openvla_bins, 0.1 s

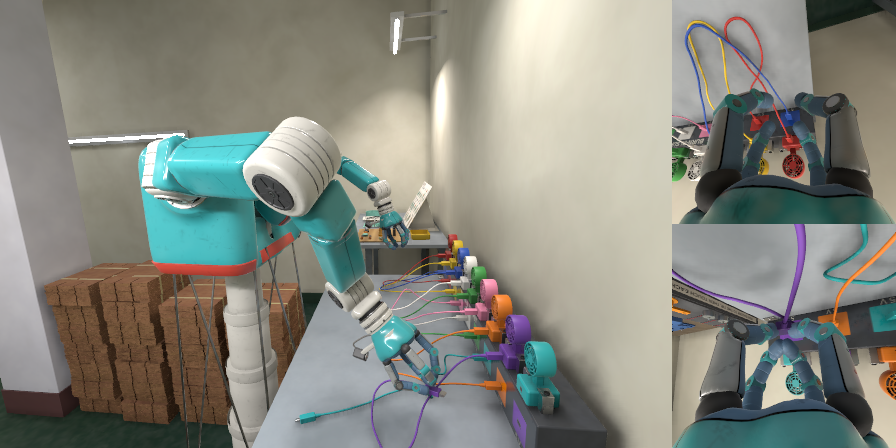R 164 273 591, 65 73 -19, 76 -62 20, 6, tips 0 -16 120, 15 0 121, 0 4 115, -5 0 115. L 235 76 1274, 36 93 4, -31 7 95, 35, tips 0 24 123, 24 0 123, 0 -24 123, -24 0 123. Base. Camera 465, -5 -98 -19

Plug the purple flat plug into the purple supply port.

138 133 119 130 109 123 0 128 128 128 128 128 128 128 128 128 128 128 128 128 128 128 128 128 128 71 128 128 128 128 128 128 128 128 128 128 128 128 128 128 128
